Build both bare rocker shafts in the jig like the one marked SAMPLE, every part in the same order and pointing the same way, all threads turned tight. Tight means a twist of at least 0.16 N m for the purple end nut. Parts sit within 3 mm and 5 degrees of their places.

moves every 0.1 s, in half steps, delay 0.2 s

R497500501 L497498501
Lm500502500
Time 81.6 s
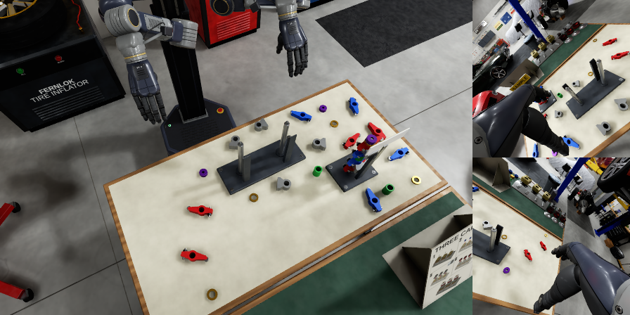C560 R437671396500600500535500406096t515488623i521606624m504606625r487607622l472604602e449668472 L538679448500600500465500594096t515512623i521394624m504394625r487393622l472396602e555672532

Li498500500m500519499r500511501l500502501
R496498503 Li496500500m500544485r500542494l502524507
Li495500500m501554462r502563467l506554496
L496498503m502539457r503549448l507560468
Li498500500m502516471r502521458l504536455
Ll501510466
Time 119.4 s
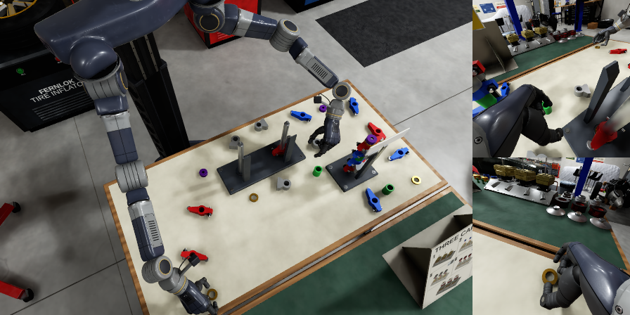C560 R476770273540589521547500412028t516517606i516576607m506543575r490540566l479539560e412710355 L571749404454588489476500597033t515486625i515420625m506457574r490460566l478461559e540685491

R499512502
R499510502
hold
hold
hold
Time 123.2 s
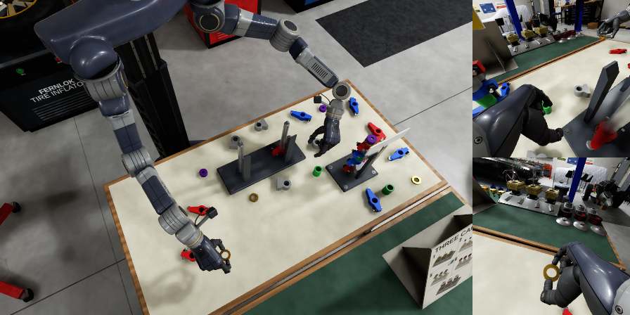C560 R490744306542589516537499407019t517523607i517569608m506544566r490542559l478541553e409724379 L571749404454588489476500597033t515486625i515420625m506457574r490460566l478461559e540685491

R544448603500508500500m500501498e507502512
R545450601500508500500
R547450602501508498500
R549452603503508499500
R549454603502508501500
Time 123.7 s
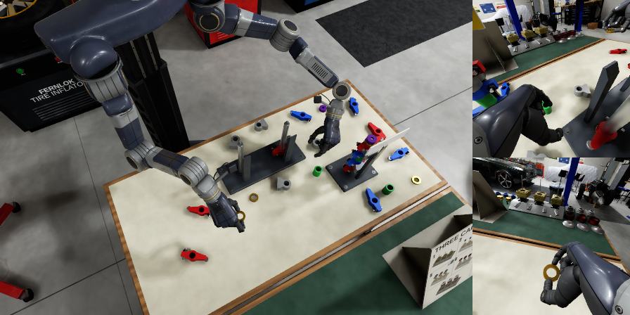C560 R502730333543589512529499404019t517523607i517568608m506545563r490543557l478542552e412725383 L571749404454588489476500597033t515486625i515420625m506457574r490460566l478461559e540685490

R548456605500508500500
R548458605500508500500
R548458605500510500500
R547460602502510501500
R544462598503508499500e579464502
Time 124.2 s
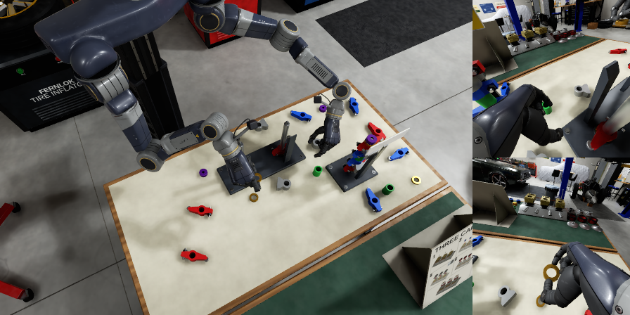C560 R516718362544589509521499402019t517523607i517568608m506545563r490543557l478542552e427721381 L571749404454588489476500597033t515486625i515420625m506457574r490460566l478461559e540685490

R538468584501506498500
R528476566500504500500
R518484546
R510492527500502500500i500495498l500500499
R504496511t500502498i500496498
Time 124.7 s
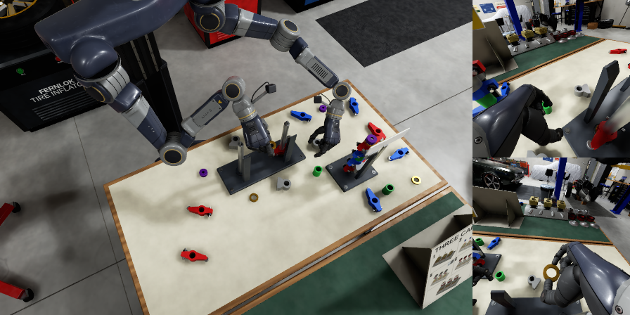C560 R526710385545589506514499401019t517523607i517568608m506545563r490543557l478542552e444713384 L571749404454588489476500597033t515486625i515420625m506457574r490460566l478461559e540685491

R498498504t500501499i501497499m500499502r500500501l501499501
Rm500499503r500499502l501499502
Ri500497499m500499503r500499503l501499503
Rm500500503
hold
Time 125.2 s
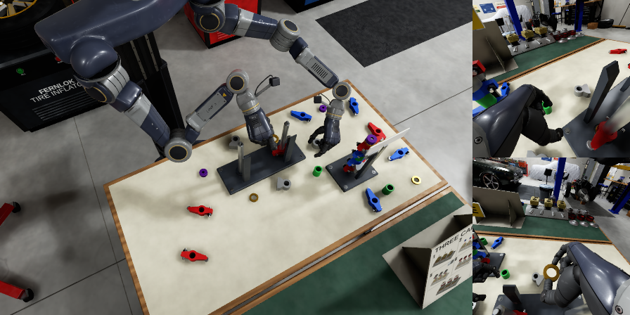C560 R527709387545589505514499401019t517523607i517569608m506544565r490542558l478541552e445712385 L571749404454588489476500597033t515486625i515420625m506457574r490460566l478461559e540685490

R496498498
R495500496
hold
hold
hold
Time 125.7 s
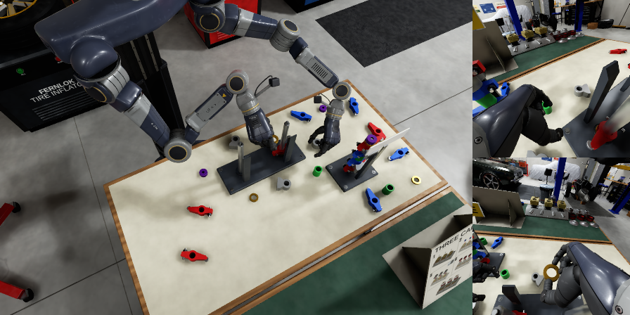C560 R527709387544589506514499401019t517523607i517569608m506544568r490542560l479540554e445712385 L571749404454588489476500597033t515486625i515420625m506457574r490460566l478461559e540685491

R497498501 B499501498
B497506490
B494513478
B491521466
B489528455
B487534445
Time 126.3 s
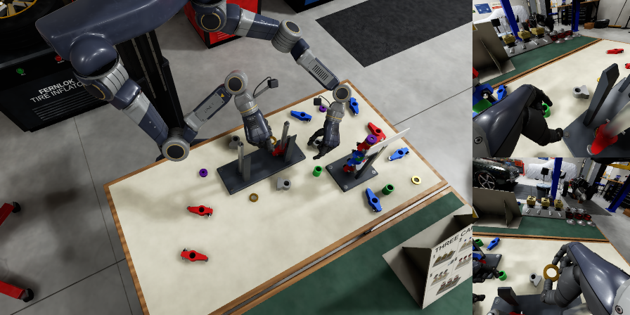C560 R524709385545589503508500400019t517523607i517569608m506544568r490542560l479540554e442712389 L569749400453588492482500598033t515486625i515420625m506457574r490460566l478461559e543685489

B485539437
B483543431
B483545427
B483546424
B483547424
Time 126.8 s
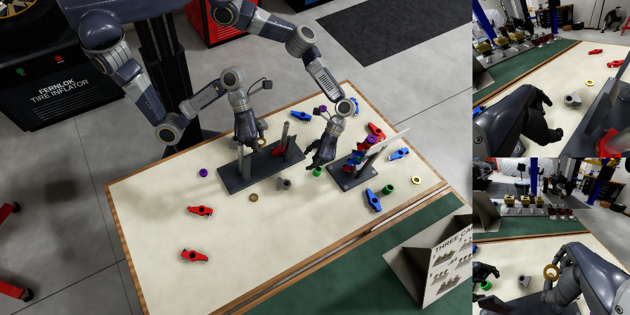C560 R514709384544589492483499401019t517523607i517569608m506544568r490542560l479540554e435712407 L561749388453588503507500600033t515486625i515420625m506457574r490460566l478461559e557685479

B483546426
B483543430
B484539436
B486535443
B489529452
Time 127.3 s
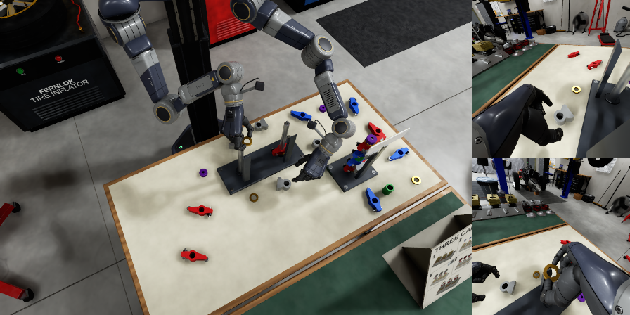C560 R504709385541589481459499409019t517523607i517569608m506544568r490542560l479540554e433712425 L550749377455588515531500595033t515486625i515420625m506457574r490460566l478461559e568685468

B491523463
B493515474
B496508486
hold
hold
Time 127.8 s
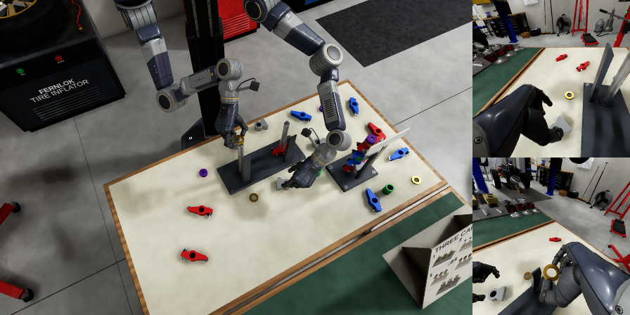C560 R498709387537589475446499416019t517523607i517569608m506544568r490542560l479540554e433712438 L542749371457588521545500589033t515486625i515420625m506457574r490460566l478461559e574685458

hold
hold
hold
hold
hold
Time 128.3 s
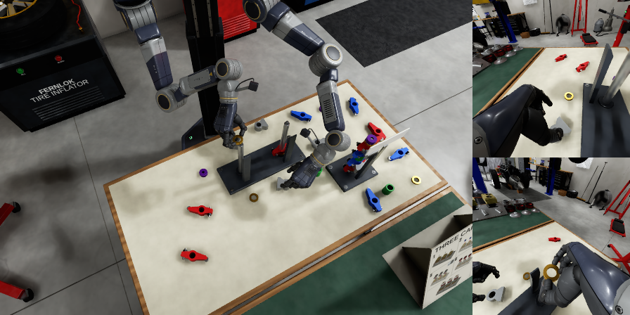C560 R498709387537589475446499416019t517523607i517569608m506544568r490542560l479540554e433712438 L542749371458588521545500589033t515486625i515420625m506457574r490460566l478461559e574685457

hold
R506510507
R513522510501500498500
R509532509
R502538505
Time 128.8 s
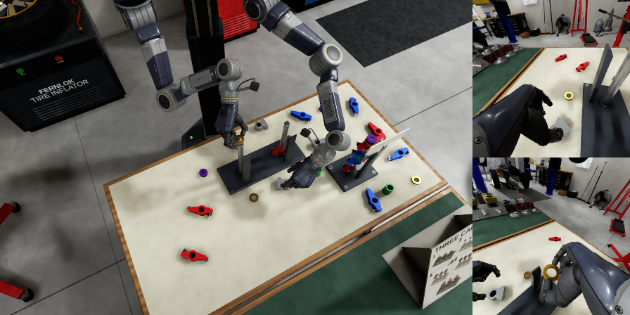C560 R499712388538589475446500416019t517523607i517569608m506544568r490542560l479540554e434713440 L542749371458588521545500589033t515486625i515420625m506457574r490460566l478461559e574685457

R498536504
R496534503
R497538501
R497548501
R496566503
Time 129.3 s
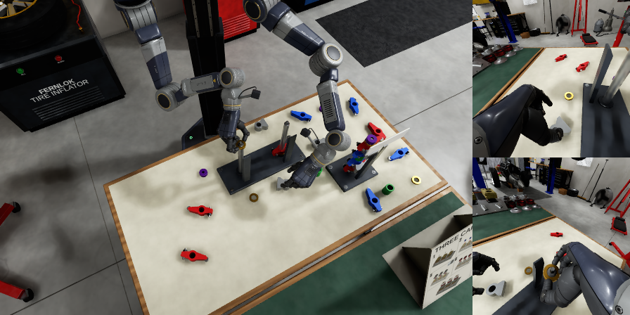C560 R500722388538589476446500416019t517523607i517569608m506544568r490542560l479540554e430717444 L542749371458588521545500589033t515486625i515420625m506457574r490460566l478461559e574685457

R496582503
R497590501
R497594501
R499596502t499501499i501496499r500500501l500500501
R498594504e484508515
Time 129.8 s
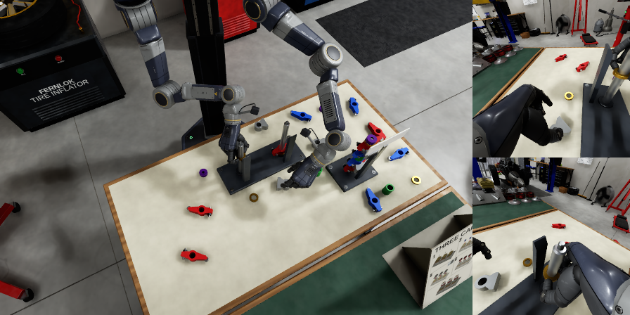C560 R500742388538589476446500416019t517523607i517569608m506544568r490542560l479540554e426721451 L542749372458588521545500589033t515486625i515420625m506457574r490460566l478461559e574685457

R498582504t499502499i501495498m500500499r500500499l500500499
R497566501m500500498
R497548501t500503499m500500497r500501497l500501498
R496530503i501494498l500501498
R498512504i501495498m500500498r500501498
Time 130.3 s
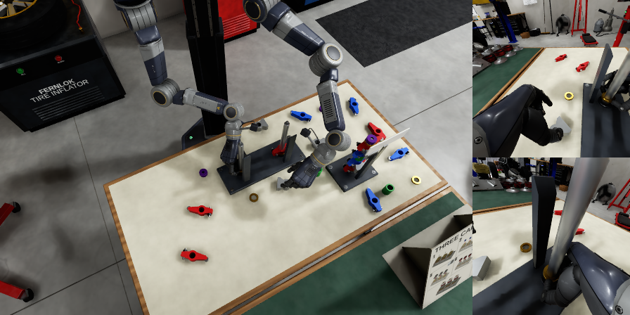C560 R500766388538589476446500416019t517523607i517569608m506544566r490542559l478541553e423724455 L542749371458588521545500589033t515486625i515420625m506457574r490460566l478461559e574685457

Rt499501499i500497499m500500499l501500500
Rm500500502r500499501l501499501
R497498501r500499502l501499502
Rt500500499 Lt500498500i500501500
Rt500501500i500499500m500500499r500501499l500501500 L498492504500496500500t500499500
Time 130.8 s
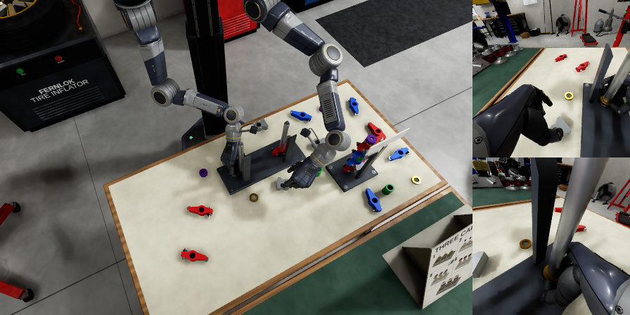C560 R500768388538589476446500416019t517523607i517569608m506544566r490542558l479540553e423724456 L542749371458588521545500589033t515486625i515420625m506457574r490460566l478461559e574685457

R499496502t500499500i500501500m500500498l500501499 L498484508500490500500
R499488502t500498500i500502500 L500472513500482500500
R497476501t500496500i500503499l500500499 L500460520501476498500
R495460502t499494501i499507500m500500501r500499501l500499501 L500448524501468498500
R488448506t499496500i499506500m500499505r500500503l500500503 L498442528498462499500e543458564
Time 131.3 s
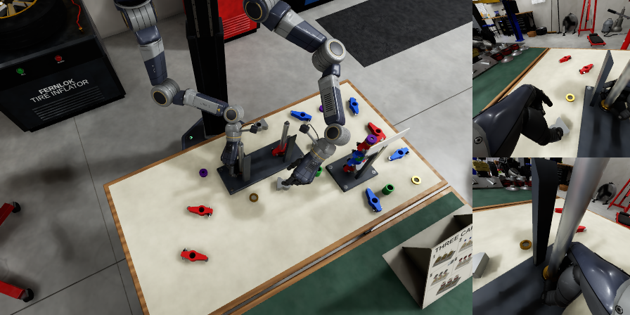C560 R500765388538589476446500416023t517520607i517571608m506544564r490543558l479541552e423724456 L542743374456588516534500594032t515485625i515421625m506457574r490460566l478461559e579683465

R469440510501500503500m500499507r500498506 L498438532498460499500
R449440514503500504500m500500506l500500503 L497440534500460500500
R430438518503500504500t500501500m500500505r500498503 L496444531502462501500
R414434519504500506500r499500502l500500502 L494450531502464501500
R404438516r500500502l500500502 L495458529500468500500e513414519
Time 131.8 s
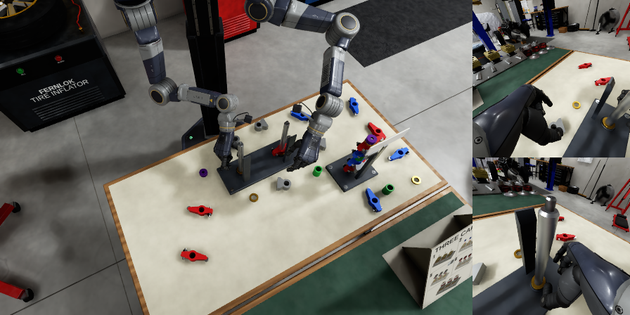C560 R489749391536590477446500416029t516517607i516577608m506544572r491540564l478541556e418726460 L543728381454589499498500600032t515485625i515421625m506457574r490460566l478461559e589667481

R402446516500500500500r500500502 L495464529500472500500
R414458514497500496500l500499501 L495468529500476500500
R430470511495500496500l501498501 L495472529502478501500
R452482508495500496500 L498478528502480501500e501480521
R471490504497502496500 L500480524500480500500e502492523
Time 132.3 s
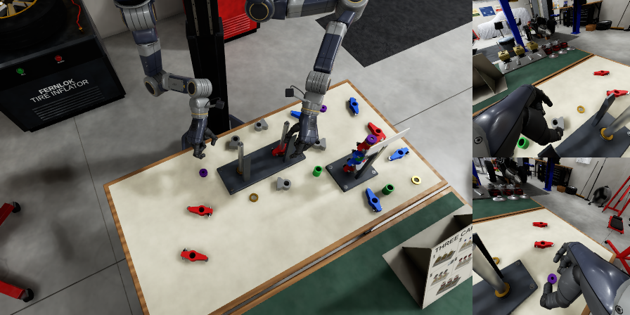C560 R468737394536590477446500416028t516517607i516577608m506543574r490540566l478540559e411728473 L542719387456589488475501597032t515485625i515421625m506457574r490460566l478461559e591650485

R488496503 L498480523500480500500e503504526
L496478527500478500500e501510525
L495476533500474500500
L496472540500468500500
L495470548503460499500
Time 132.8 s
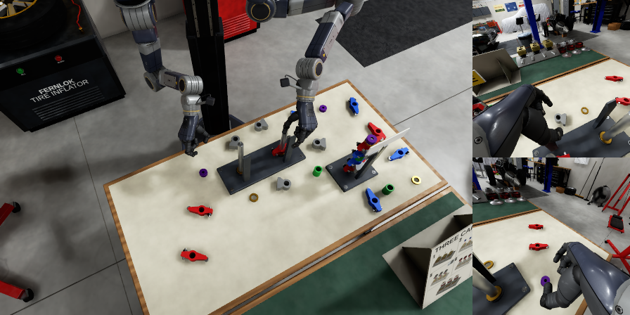C560 R463735395538589475446500416028t516517607i516577608m506543574r490540566l479539559e410729480 L542713394459589479456500590032t515485625i515421625m506457574r490460566l478461559e592649493

L496470551503454499500
R497500501 L495476544501452498500e502510486
Re498500499 L495482538500454500500
L494488531502460501500
L495494524503466499500
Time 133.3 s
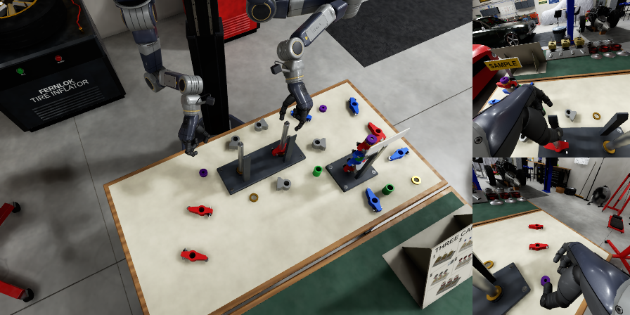C560 R463735395538589475446500416028t516517607i516577608m506543574r490540566l479539559e410729479 L542706406472589464421500562032t515485625i515421625m506457574r490460566l478461559e592654495

L494502522501472498500
L494506517501478498500
L497512512502486501500
L497514507500492500500
L497510505
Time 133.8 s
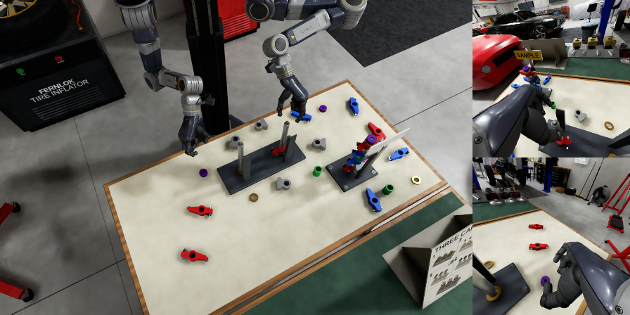C560 R463735395538589475446500416028t516517607i516577608m506543574r490540566l479539559e410729480 L542706411482589459409500542032t515485625i515421625m506457574r490460566l478461559e591657486

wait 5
L497498501
hold
hold
L497510501502498501500
L497522501e497510492
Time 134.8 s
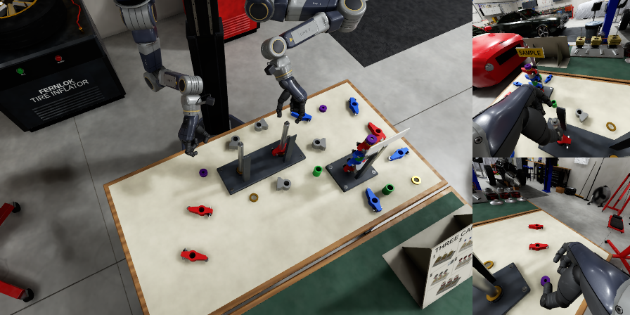C560 R463735395538589475446500416028t516517607i516577608m506543574r490540566l479539559e410729480 L542708411482589459408500540032t515485625i515421625m506457574r490460566l478461559e591659484

L497528501e498510495
L497530501e497512496
L496536503e495518496
L496542503e497520496
L496558503e496530498
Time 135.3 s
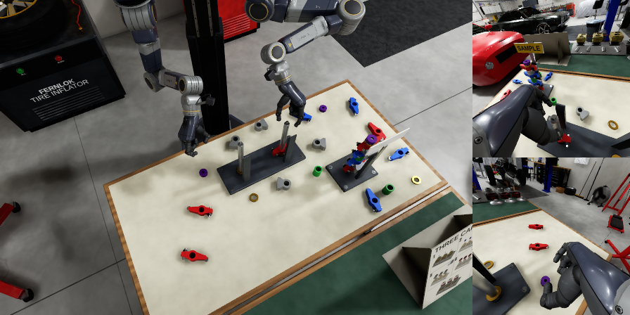C560 R463735395538589475446500416028t516517607i516577608m506543574r490540566l479539559e410729480 L542715411482590459408500539032t515485625i515421625m506457574r490460566l478461559e590662483

L499574502e492540498
L499588502e490546498
L499594502
L499596502e481572517
L498594504e474584532
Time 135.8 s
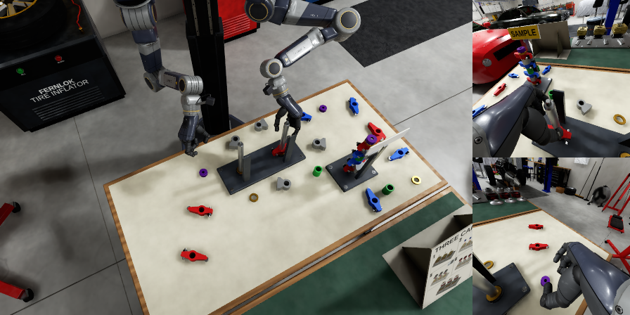C560 R463735395538589475446500416028t516517607i516577608m506543574r490540566l479539559e410729479 L541735411482590459408500539032t515485625i515421625m506457574r490460566l478461559e588673483

L498584504e473574534
L498570504e475552519
L497550501e483534512
L497530501e487524509
L499514502
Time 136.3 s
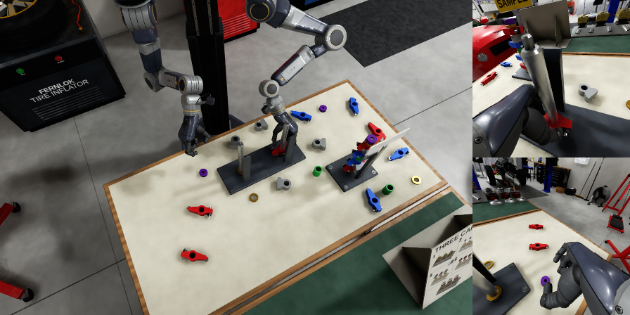C560 R463735395538589475446500416028t516517607i516577608m506543574r490540566l479539559e410729480 L541758411482590459408500539032t515485625i515421625m506457574r490460566l478461559e582690490

hold
hold
hold
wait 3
L500496500
hold
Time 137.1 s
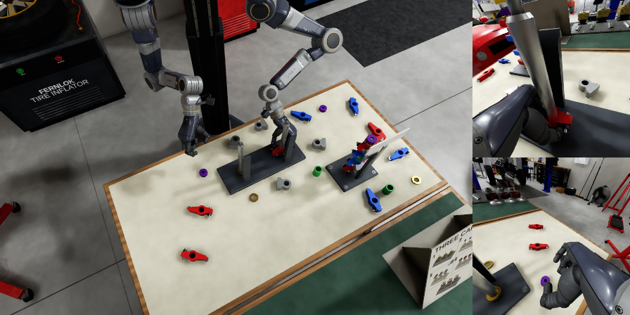C560 R462735395538589475446500416028t516517607i516577608m506543574r490540566l479539559e410729480 L541761411482590459408500539032t515485625i515421625m506457574r490460566l478461559e581691490

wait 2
L498500504t500495500i500505500
hold
Lt500495500i500505500
Lt500496500i500505500
Lt500496500i500505500
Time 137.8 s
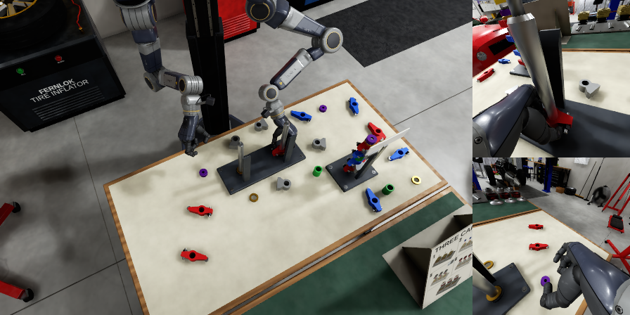C560 R462735395538589475446500416028t516517607i516577608m506543574r490540566l479539559e410729480 L542761411482590459408500539025t515481625i515425626m506457574r490460566l478461559e582691491

Lt500496500i500505500
L499500502t500500499i500506500
Lt500496499i500504499
Lt500489498i501510498m500500498r500499498l501499498
Lt501482496i502515495m500500497r500500497
Lt501482496i502516495m500500497r500500497l501500497
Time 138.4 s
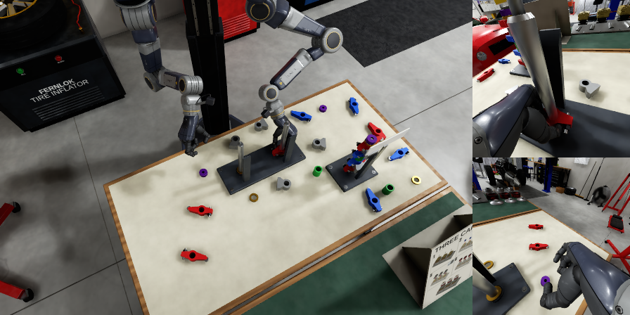C560 R463735395538589475446500416028t516517607i516577608m506543574r490540566l479539559e410729480 L542761411482590459408500539020t515478624i515431626m506457574r490460565l478461559e582691491

Lt501482496i502517495m500500497r500500497l501500498
L499498502498506499500t501485497i502514497m500500497r500500497l500500498
L499498502498510499500t500490498i501509498m500500497r500500497l500500498
Lt500492499i501507499m500500497r500500497l500500498
Li501508498m500500497l500499498
